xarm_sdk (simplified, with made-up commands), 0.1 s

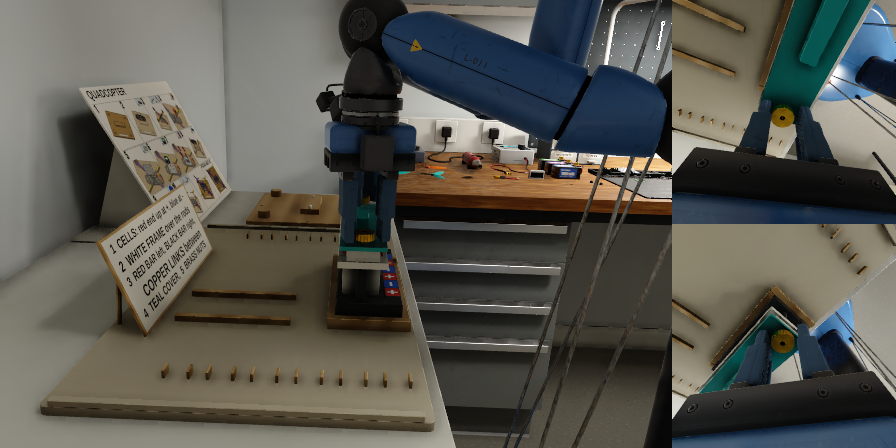R 409 -91 128, 0 0 -100, -60 -80 0, 32. L 407 90 129, 0 0 -100, -98 -20 0, 32. Base. Camera 430 685 312, 2 -96 -29, -100 -3 3
right.set_servo_cartesian([409.1, -91.5, 127.8, -179.9, 0.1, -36.8])
right.set_gripper_position(292)
left.set_servo_cartesian([407.4, 89.7, 128.8, 179.8, 0.2, -78.5])
left.set_gripper_position(286)
base.move(0.0, 0.0, 0.0)

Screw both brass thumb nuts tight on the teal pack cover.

right.set_servo_cartesian([409.3, -91.4, 128.5, -179.9, 0.1, -7.8])
left.set_servo_cartesian([407.6, 89.8, 128.5, 179.8, 0.2, -49.5])
base.move(0.1, 0.0, 0.0)
